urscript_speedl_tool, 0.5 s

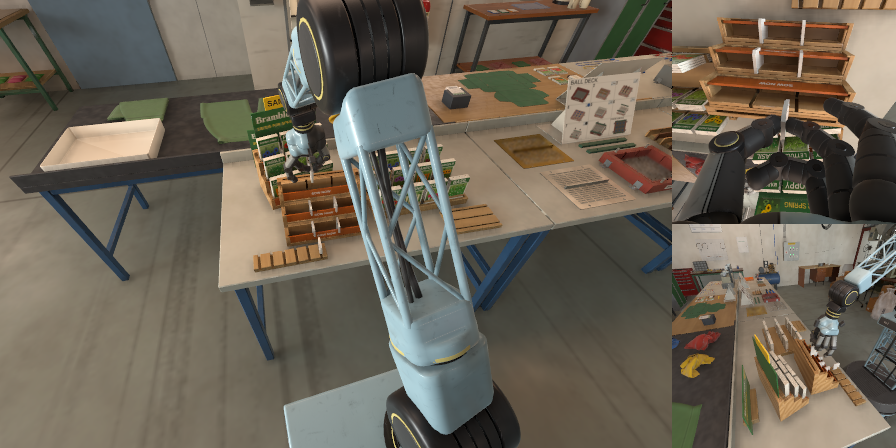R -82 602 821, 4 97 25, -98 9 -19, 2, tips 0 -14 177, 30 60 178, 0 11 174, -30 -25 119. Base. Camera 858, 0 73 68, 100 0 0

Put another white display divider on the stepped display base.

speedl(in_tool([0.004, 0.033, 0.008, 0.05, 0.01, 0.00]), a=5)
rq_move(255)
set_thumb([0.000, 0.000, 0.000])
set_index([0.000, 0.000, 0.000])
set_middle([0.000, 0.000, 0.000])
set_ring([0.000, 0.000, 0.000])
set_base([0.000, 0.000, 0.000])
